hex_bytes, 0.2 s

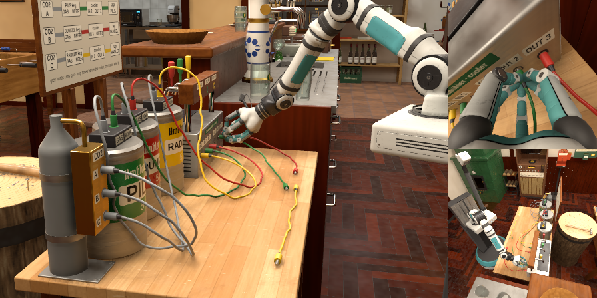R 10 471 1869, -78 60 17, 59 80 -11, 9, tips 0 -11 143, 11 -4 144, 9 10 144, -9 10 144, -11 -3 144. Base. Camera 547, 0 27 96, 100 0 0

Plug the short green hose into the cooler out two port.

7FF7C585583E80A7F7FFF80080080080080080080080080080E7F67F580E8047F97FE7FE7FD
